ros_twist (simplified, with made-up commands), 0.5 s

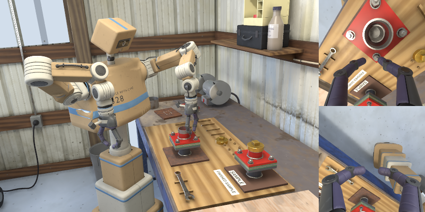R 301 -304 242, 0 1 -100, -100 0 0, 24, tips 0 -21 130, 0 20 130. L 407 133 173, 0 -1 -100, -8 100 -1, 26, tips 0 21 146, 0 -21 147. Base. Camera 1109 -952 740, -61 73 -32, 78 62 -7

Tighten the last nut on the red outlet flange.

right_twist: {linear: {x: 0.000, y: -0.001, z: 0.000}, angular: {x: 0.00, y: 0.00, z: 0.00}}
right_gripper: {position: 0.025}
right_thumb: {thumb_x: 0.000, thumb_y: 0.000, thumb_z: 0.000}
right_index: {index_x: 0.000, index_y: 0.000, index_z: 0.000}
left_twist: {linear: {x: -0.055, y: -0.064, z: 0.026}, angular: {x: 0.01, y: 0.00, z: -1.72}}
left_gripper: {position: 0.025}
left_thumb: {thumb_x: 0.000, thumb_y: 0.000, thumb_z: 0.000}
left_index: {index_x: 0.000, index_y: 0.000, index_z: 0.000}
cmd_vel: {linear: {x: 0.000, y: 0.000}, angular: {z: 0.000}}
